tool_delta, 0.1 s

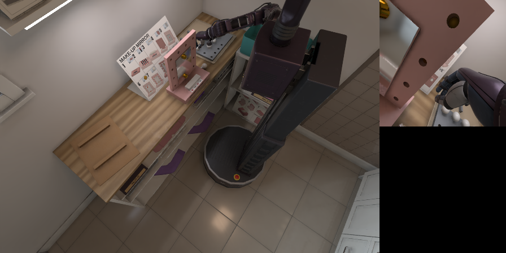R 20 852 942, -16 99 6, -81 -16 57, 4, tips 14 32 104, 21 49 106, 5 48 106, -9 35 52, -18 34 47. Base. Camera 1817, -3 90 43, 100 4 0

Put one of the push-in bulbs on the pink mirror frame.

R499486503495500482538t499479500i499517499m500519499r500500501l500500500 B500500500
